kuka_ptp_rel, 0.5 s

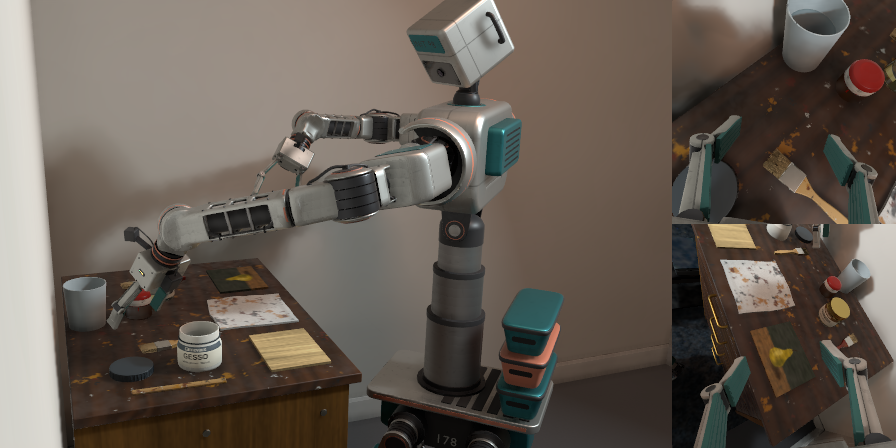R joints 86 13 -82 92 -104 61 -69, 523 166 1074, 6 71 -70, 75 43 50, 90. L joints 105 89 -119 74 -79 55 -50, 544 736 942, 56 -12 -82, -18 -98 2, 104. Torso joints 323. Camera -426 1910 1547, 38 -89 -26, -91 -40 2

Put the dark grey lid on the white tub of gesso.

L: PTP_REL {A1 -4.64, A2 0.45, A3 -0.18, A4 -9.83, A5 2.61, A6 1.36, A7 -3.17}
L: GRIP(107.4)
